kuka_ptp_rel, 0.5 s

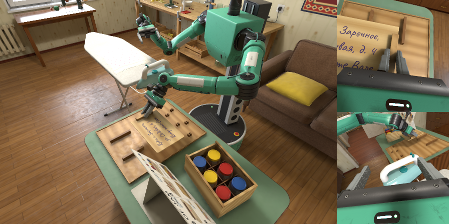R joints 40 30 -7 108 -75 86 -30, 558 -158 325, 4 96 -28, 99 -7 -10, 110. L joints 85 49 -95 94 -136 64 75, 760 323 136, 67 17 -73, 26 -96 1, 15. Torso joints 585. Base. Camera 916 1043 803, -28 -69 -67, -93 38 -1

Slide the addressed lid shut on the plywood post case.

R: PTP_REL {A1 0.22, A2 -0.02, A3 -0.05, A4 -0.14, A5 0.03, A6 0.04, A7 0.09}
L: PTP_REL {A1 -0.54, A2 13.76, A3 -1.44, A4 19.57, A5 -4.59, A6 3.30, A7 5.07}
L: GRIP(6.2)
SET_torso({t1 -1.5})
